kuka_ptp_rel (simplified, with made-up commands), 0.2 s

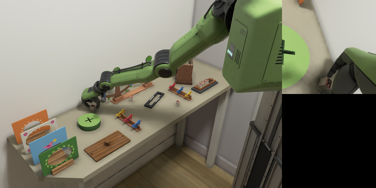R joints 27 27 37 -32 7, 546 -519 24, -11 -32 -94, 95 -33 0, 18, tips 15 24 124, 15 71 125, 6 44 74, -10 40 66. Torso joints 831. Base. Camera 461 626 818, -12 -83 -54, -99 13 2

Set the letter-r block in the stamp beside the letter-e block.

PTP_REL {A1 -0.13, A2 -0.01, A3 0.14, A4 -0.03, A5 0.06}
